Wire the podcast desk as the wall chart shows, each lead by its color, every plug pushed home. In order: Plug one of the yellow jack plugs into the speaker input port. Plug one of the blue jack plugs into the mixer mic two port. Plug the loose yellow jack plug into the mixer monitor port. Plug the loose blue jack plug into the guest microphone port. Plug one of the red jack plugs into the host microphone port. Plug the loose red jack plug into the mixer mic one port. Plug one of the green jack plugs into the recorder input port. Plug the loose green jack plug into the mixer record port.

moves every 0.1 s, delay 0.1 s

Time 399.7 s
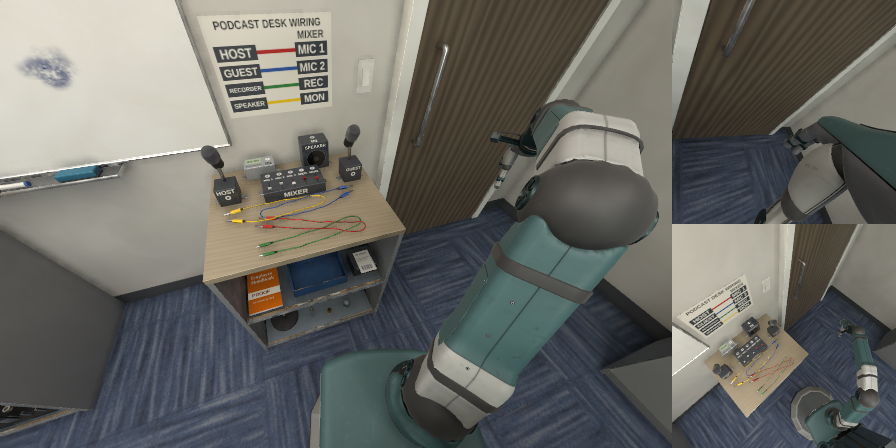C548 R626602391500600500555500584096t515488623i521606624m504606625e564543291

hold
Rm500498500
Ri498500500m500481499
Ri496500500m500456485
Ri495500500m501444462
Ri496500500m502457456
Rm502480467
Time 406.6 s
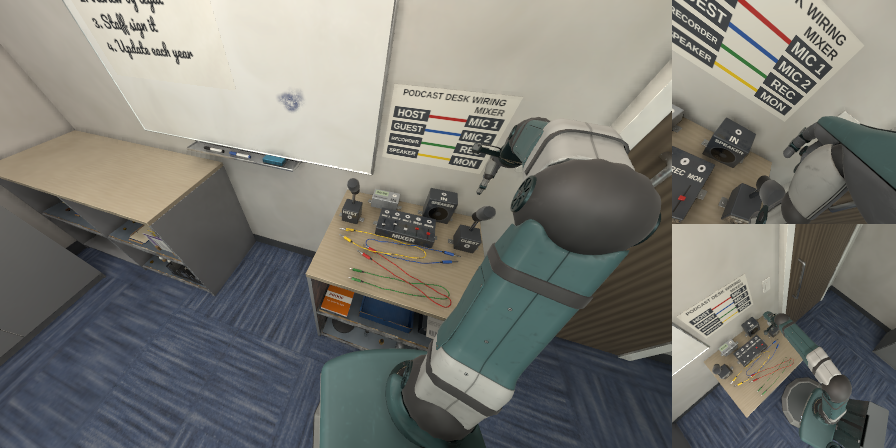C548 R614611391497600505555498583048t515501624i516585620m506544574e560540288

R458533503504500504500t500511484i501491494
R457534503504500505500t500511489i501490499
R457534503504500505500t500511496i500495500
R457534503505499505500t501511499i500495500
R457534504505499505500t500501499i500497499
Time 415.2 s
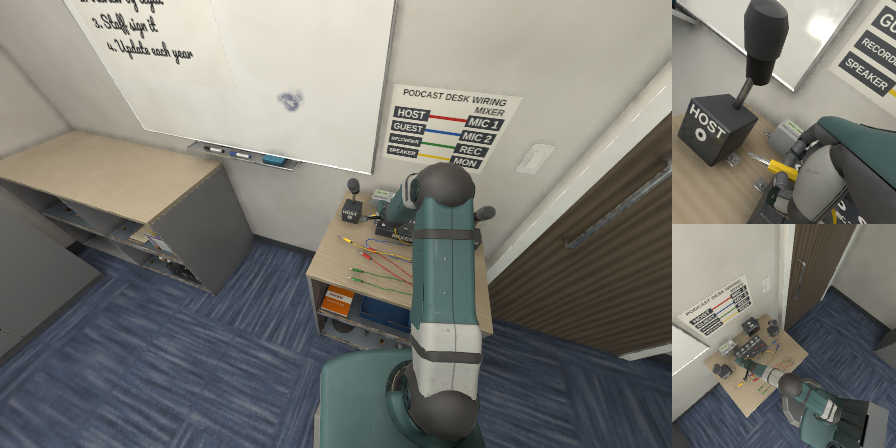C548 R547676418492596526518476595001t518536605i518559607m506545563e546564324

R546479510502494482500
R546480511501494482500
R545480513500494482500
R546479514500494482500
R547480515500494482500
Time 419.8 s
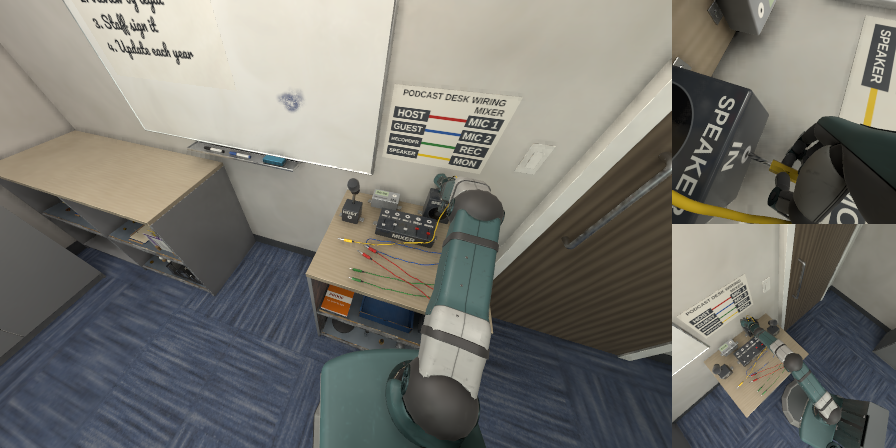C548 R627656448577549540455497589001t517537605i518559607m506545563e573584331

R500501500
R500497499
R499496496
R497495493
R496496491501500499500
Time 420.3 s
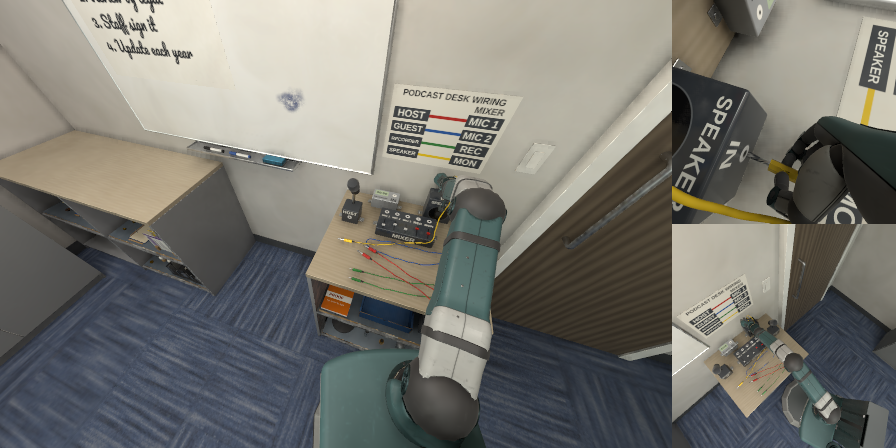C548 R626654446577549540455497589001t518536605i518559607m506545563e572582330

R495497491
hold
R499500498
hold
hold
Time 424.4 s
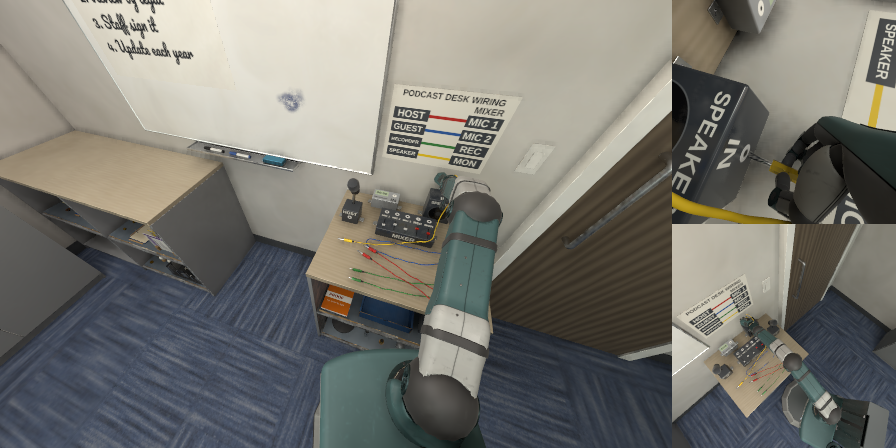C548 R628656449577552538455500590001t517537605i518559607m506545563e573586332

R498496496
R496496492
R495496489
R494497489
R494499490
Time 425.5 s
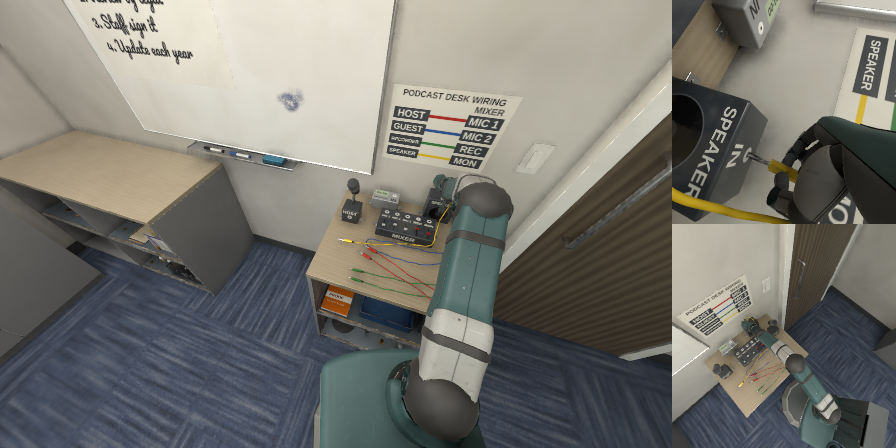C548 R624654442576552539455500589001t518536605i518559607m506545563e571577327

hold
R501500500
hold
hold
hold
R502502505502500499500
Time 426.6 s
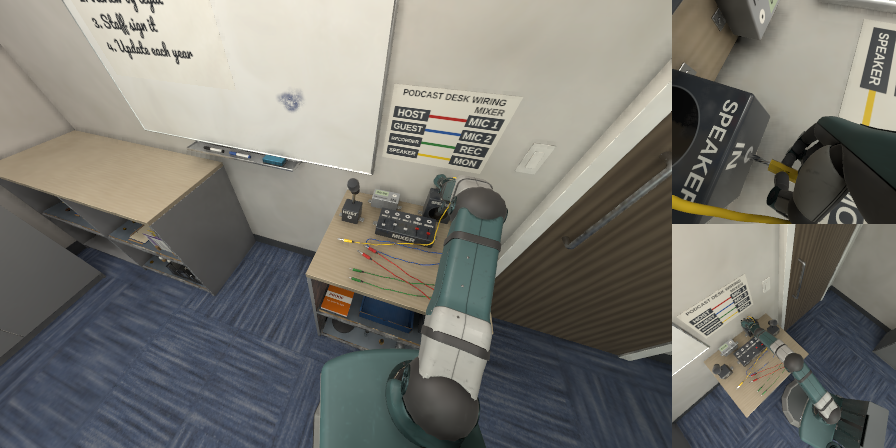C548 R626656446577550540455498589001t518536605i518559607m506545563e572581330

R500504501
R500504500
hold
hold
hold
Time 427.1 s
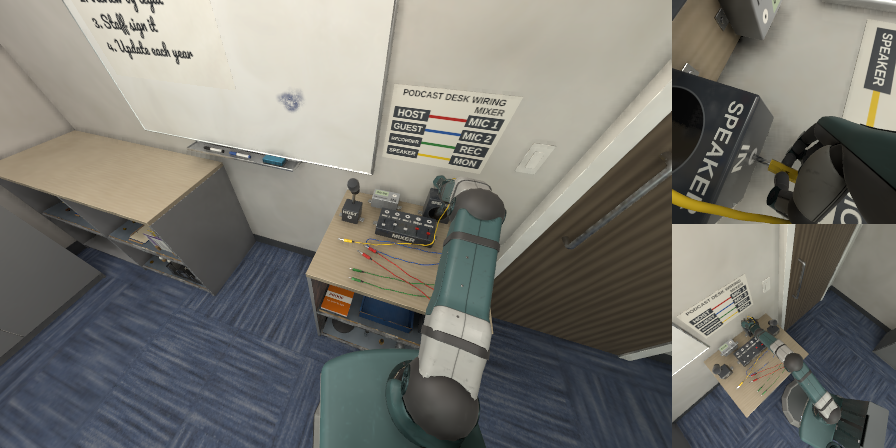C548 R626657446577550540455498589001t518536605i518559607m506545563e572583330

hold
R499503500501499498500t502516492i503485492
R498506500502498496500t503522486i505479486
R498508500502499496500t503523485i505478485
R499511499501499498500t504524484
R500513499
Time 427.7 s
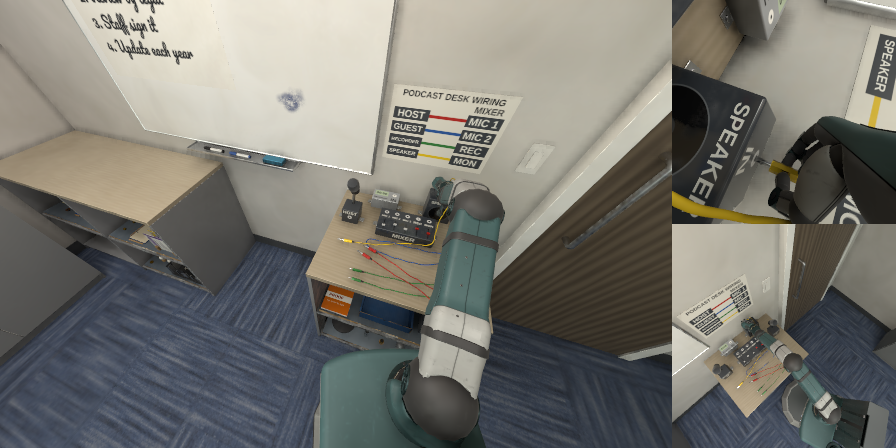C548 R626658446578545542454497589000t516537605i518559607m506545563e572584331

R500514500
R501514500
R501518500499500500500
R502520500
R502521500
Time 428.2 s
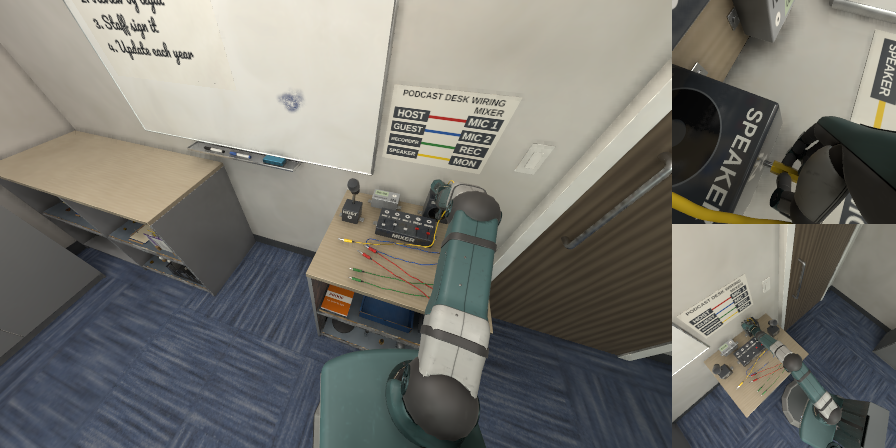C548 R626661447579544543454496588000t515537605i518559607m506545563e573586332

R501514501
hold
hold
hold
R502508501
R502504501
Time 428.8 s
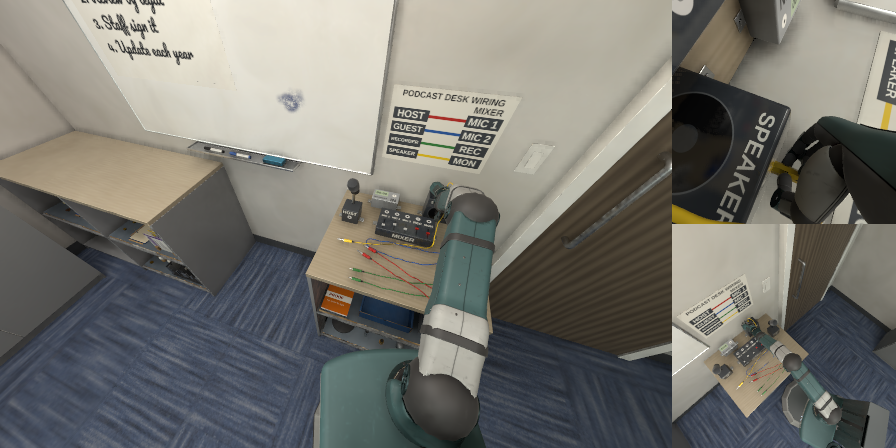C548 R625664447579544543454496588000t515537605i518559607m506545563e573587333

R502501501
R502498501
R501498501
R501498501
hold
hold
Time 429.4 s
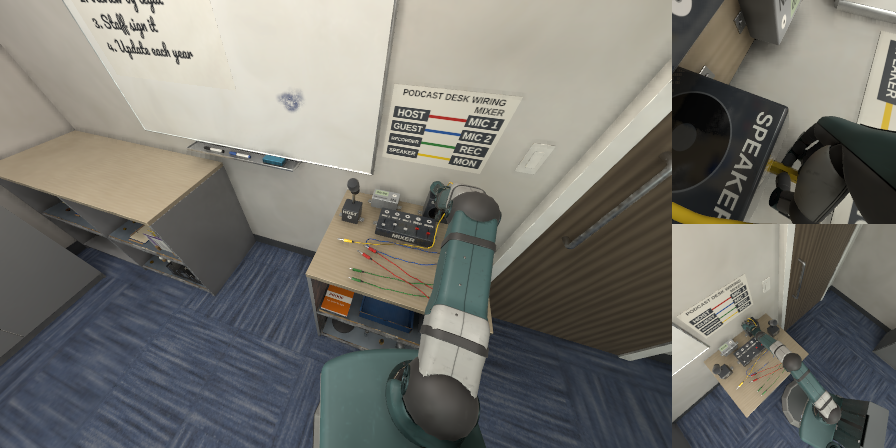C548 R625663446579545543453498588000t516537605i518559607m506545563e572586332

Rt502513493i502488493
Rt499500500i500499500
Rt500498500i500502500
Rt500496501i500504500
Rt500494501i499507500m500499503
Rt501492502i499507500m500499507
Rt501494500i499504500m500498507
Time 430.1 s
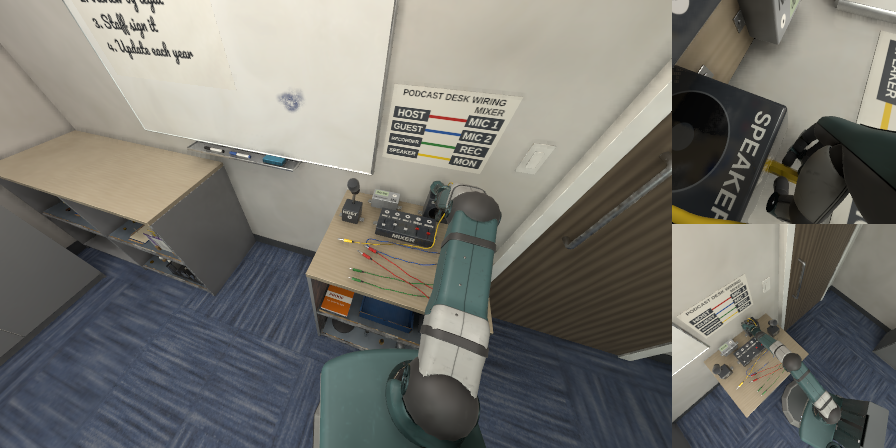C548 R625663446579545543453498588008t516531606i518564607m506544564e572586332

Rt502498500i500501500m500499507
R497497497m500500506
R491493494500499500500m500501506
R487491485499500503500
R487494474498502508500
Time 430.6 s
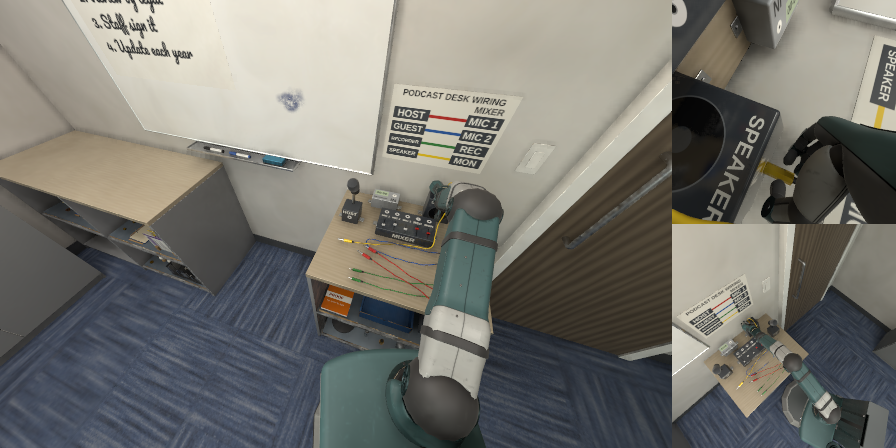C548 R623661444578545543453498588013t518527607i517566607m506543574e571583330

R491500466497505512500
R498506463497507514500
R502510463496509515500
R503512463496510516500
R502514463496510515500
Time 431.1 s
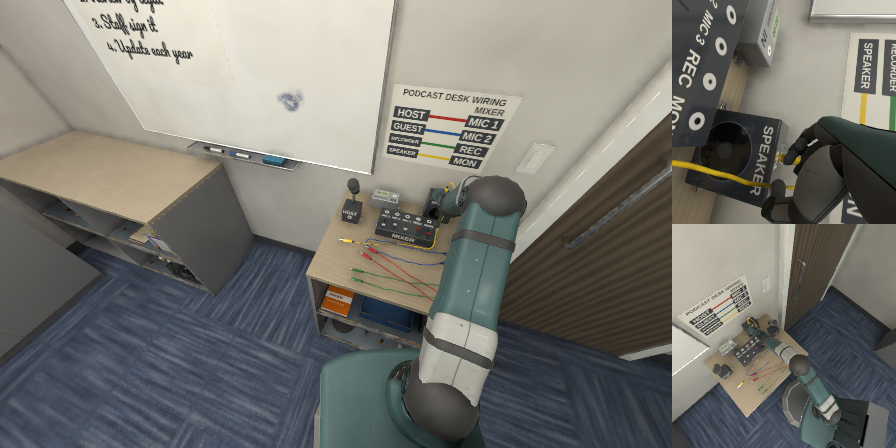C548 R620663425570565531465492593013t518528607i518566607m506544575e570570323

R503516463496510514500
R503517464496511514500
R503519464496512514500
R504519464497512514500
R503520465497512513500
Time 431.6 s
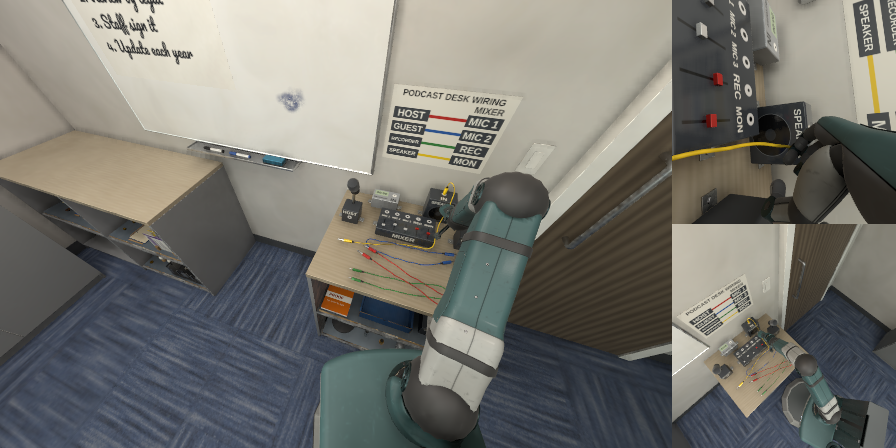C548 R620673405554583514487492599013t518528607i518566607m506544575e572564317

R503521466497512513500
R503521467497512512500
R503518472497511510500
R503513480498508507500
R502508487499505504500
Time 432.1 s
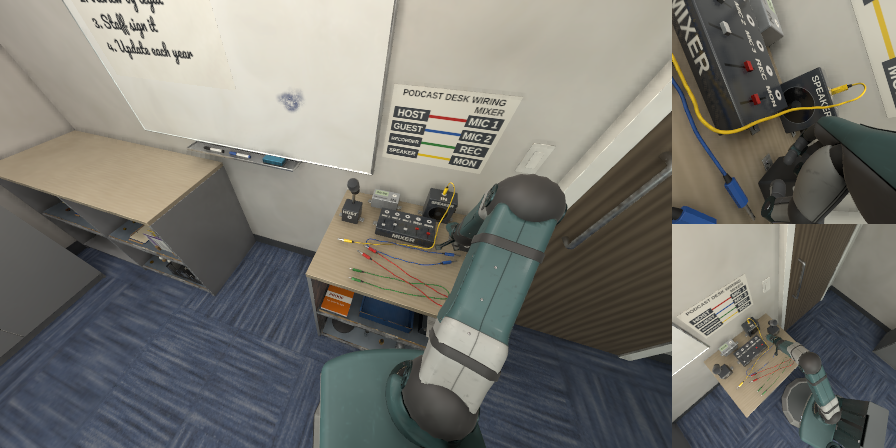C548 R620684387537593500510496599013t518528607i518566607m506544575e576563314

hold
hold
hold
R496504494499498498500
R491509486499495495500
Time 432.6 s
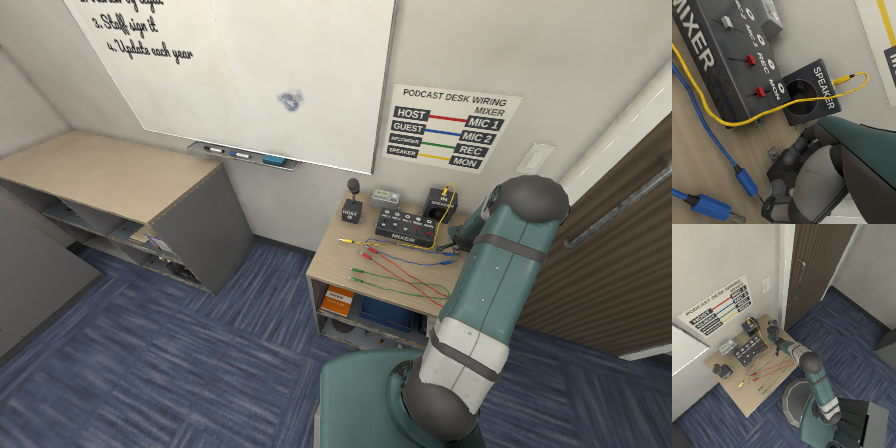C548 R621686385535594499512497599013t518528607i518566607m506544575e577563314

R487513478500492492500
R484517474500490490500
R487521479499492492500
R493523487499495495500
R497520494
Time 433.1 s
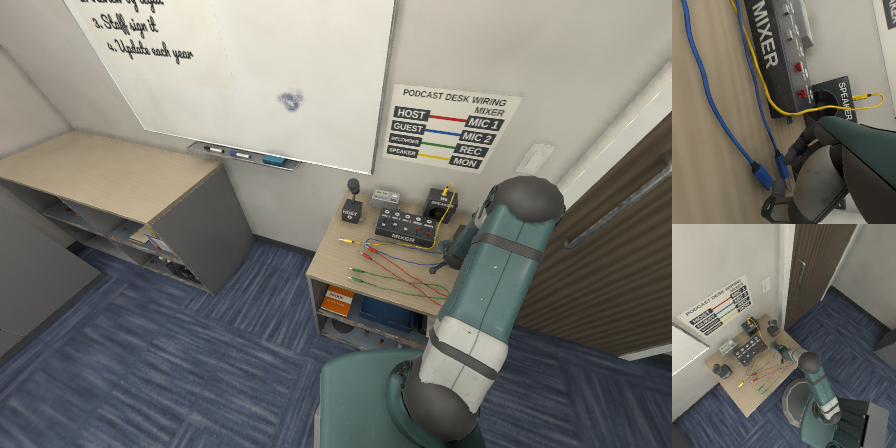C548 R615694374548588503498498600013t518528607i518566607m506544575e577564315

R499514498
R500506500
hold
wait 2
Rt500504500i500495500
hold
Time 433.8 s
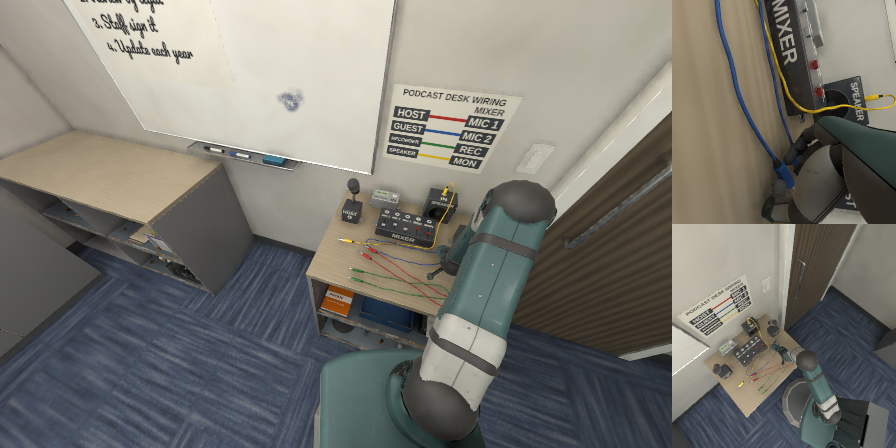C548 R614699373548587503497498600012t517528606i518566607m506544575e578569318

Rt500504500
Ri500495500
Rt500502500
Rt500502500i500495500
Rt500503500i500495500
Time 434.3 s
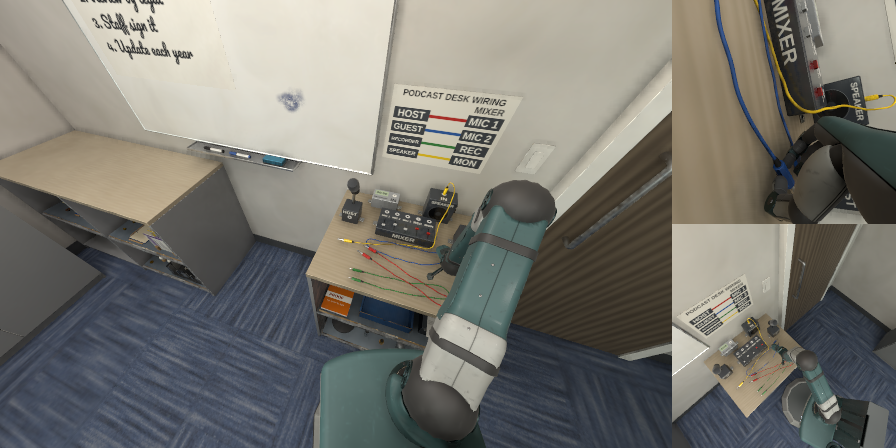C548 R614699373548587503497498600004t517532606i518560608m506544575e578569318

Rt501501499i501498499m500500499
Rt501506496i501493496m500500497
Rt502512493i503489492
Rt501509496i502492495m500500497
Rt500506497i501493496m500500497
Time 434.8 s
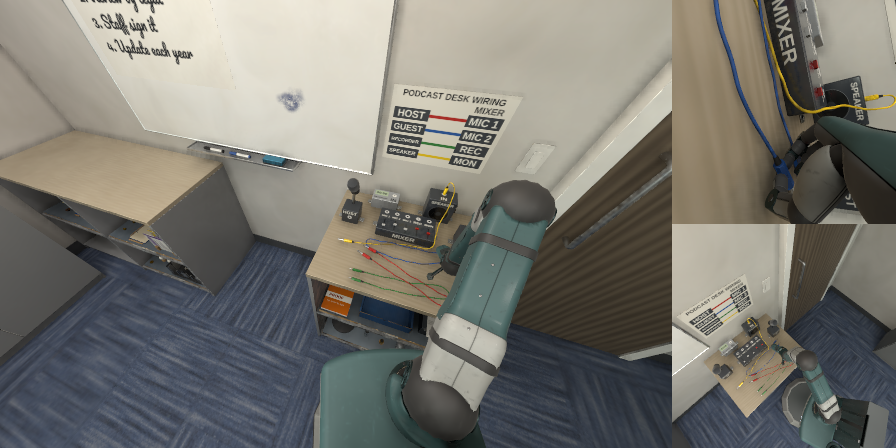C548 R614699373548587503497498600002t518534605i520558607m507544572e578569318

Rt500506498i499492496m500500497
Rt501508497i501491495m500500497
Rt501504498i501494497m500500497
Rt500503498i501495497m500500497
Rt500504498i500494497m500500497
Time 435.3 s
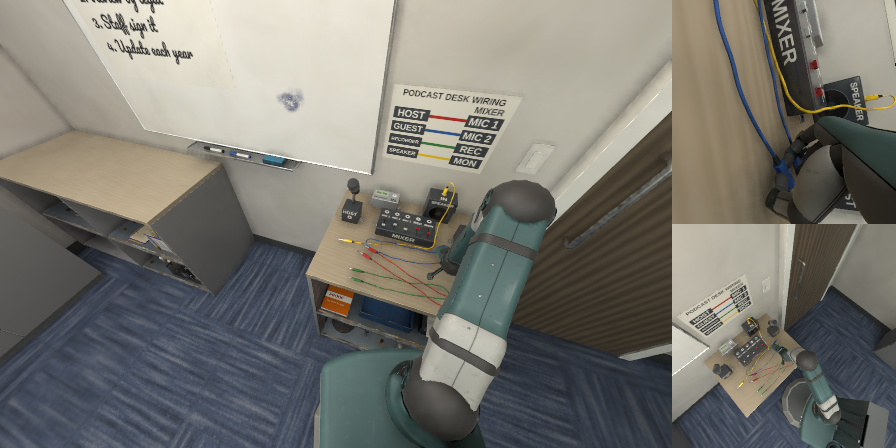C548 R614699373548587503497498600002t518534605i519558607m507544568e578569318

Rt500503498i500495497m500500497
R501499500t500503499m500500497
R500490501501500500500
R499480502502501501500m500501498
R496474508504504504500
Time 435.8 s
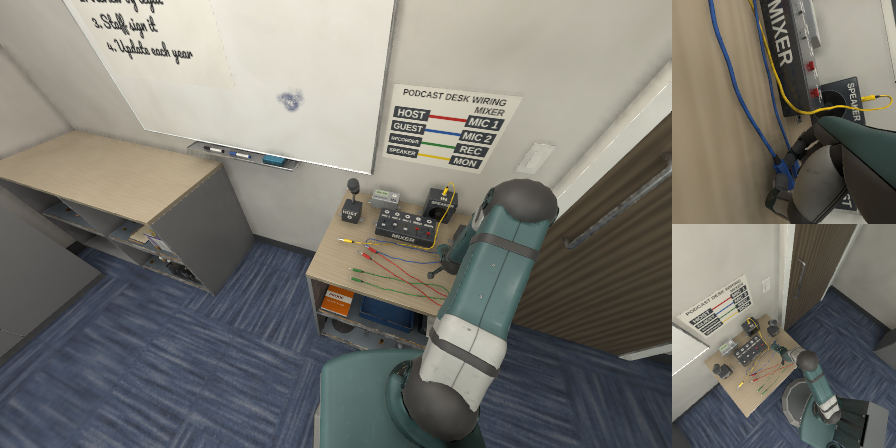C548 R614696373548587504497497600002t518534606i518558607m507544564e578567317

R493474515507507508500
R490479521509509510500
R488484522510509511500
R488486523511510512500
R488487523511510513500i501494497
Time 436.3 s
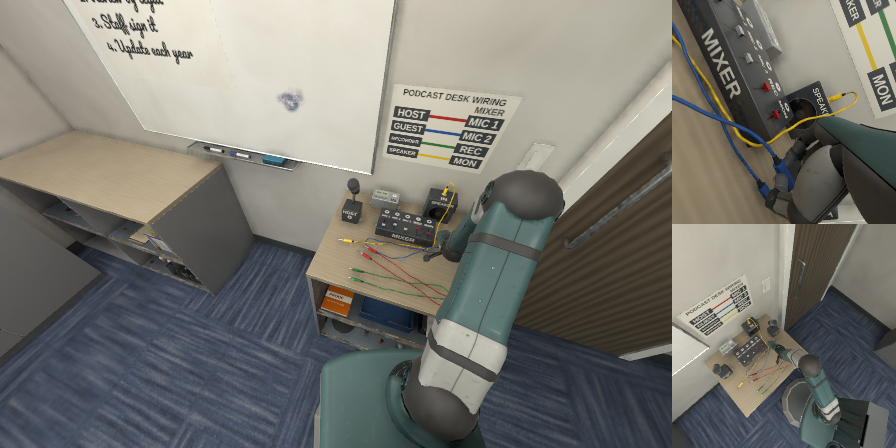C548 R609685383534593511513483598003t518534606i518558607m507545563e573561314

R488488523510510513500
R488488522510509513500
R488488522511509513500t500505497i502493496
R488488522511509513500t499504498i501494497
R488489521510509514500t500505497i502493496
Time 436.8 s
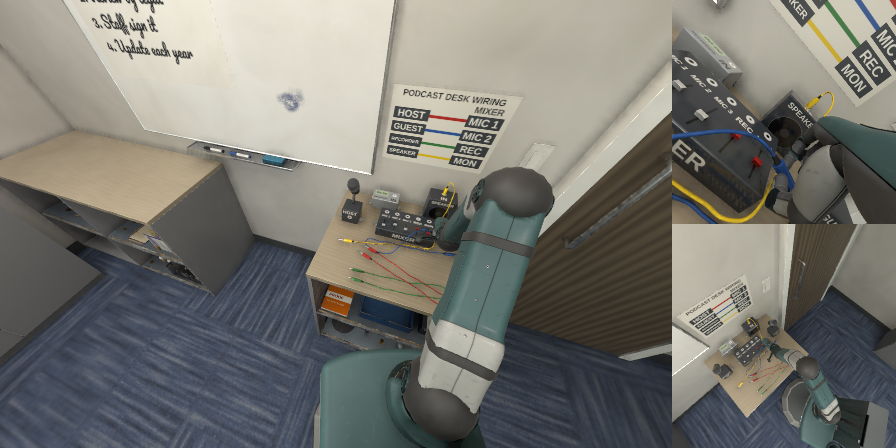C548 R602678396514596525537471588002t518534606i519558607m507545563e569560315

R488488522510508514500t500506497i501491495
R488488522510508514500t501508496i502490494
R488489521510508514500t501509495i502489493
R488489521510508514500t501510495i503488493
R489489521510508515500i501488492
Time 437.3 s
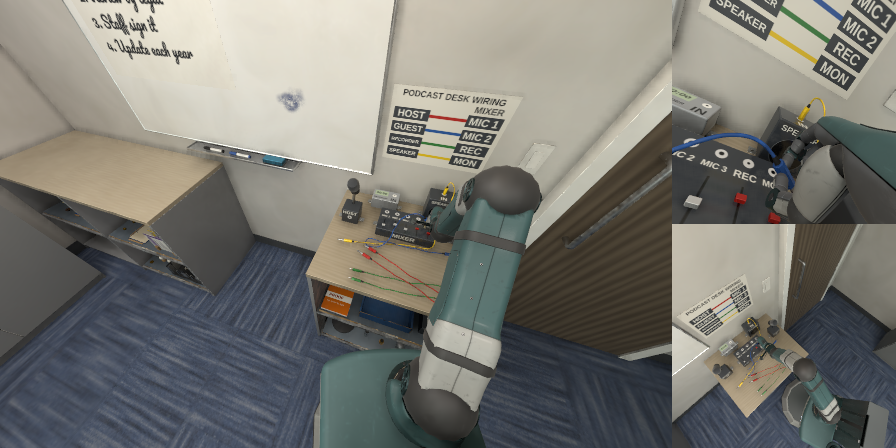C548 R595672408495591542558469575002t518535605i520558607m507545563e566561317

R489489522510507515500t501511496i499487493
R488489521509507515500t502512495
R488489521509507515500i496488493
R488489521509506515500t504512495i502486491
R488490521509506515500t503512494
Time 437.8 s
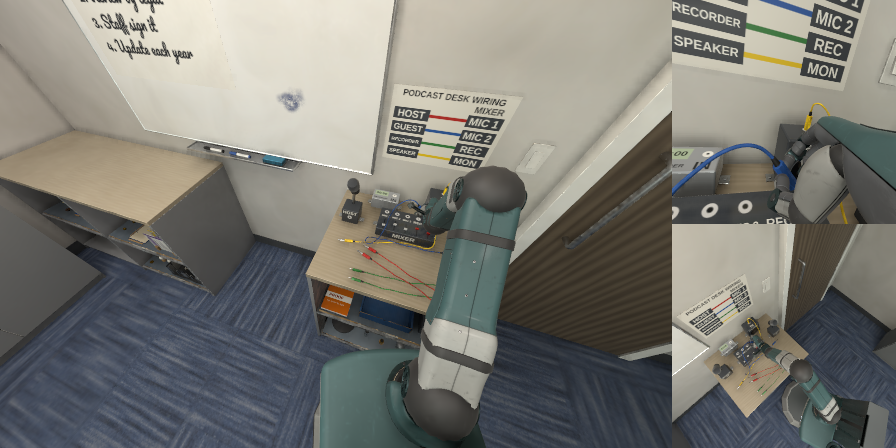C548 R588666420478578559576476561001t517535605i518558608m507545563e564563320

R489490521509506516500t502508496i502489493
R489490521509506516500t502506498i502491495
R488490521508506516500t501504499i501493496
R488491521508505516500
R489494519508505515500
